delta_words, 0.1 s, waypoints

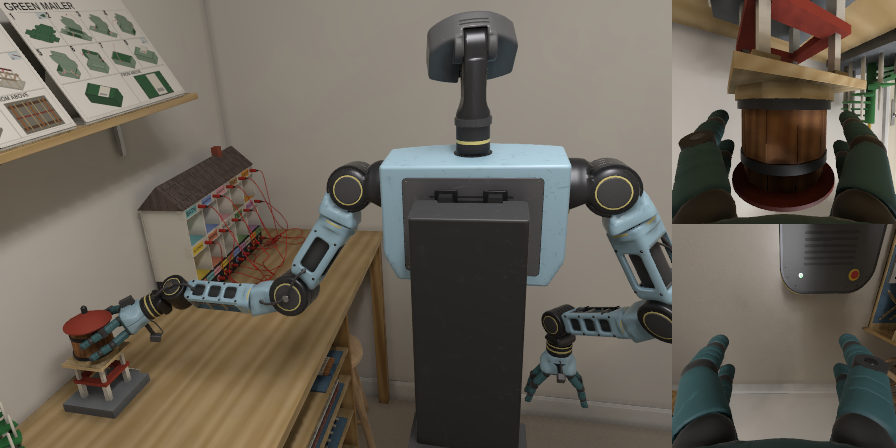R 482 952 1121, 0 100 0, -96 0 27, 112, tips 19 -66 131, 19 66 131, -19 66 131, -19 -66 131. L -632 667 1101, -92 35 -20, 21 0 -98, 112, tips 18 66 131, 19 -66 131, -19 -66 131, -19 66 131. Base. Camera 1681, -3 36 93, 100 8 0

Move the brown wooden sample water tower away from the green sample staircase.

R right 1r500500500 L left 5 down 1 near 1 tipaway 0i500500500m500500500r500500500 B500500500
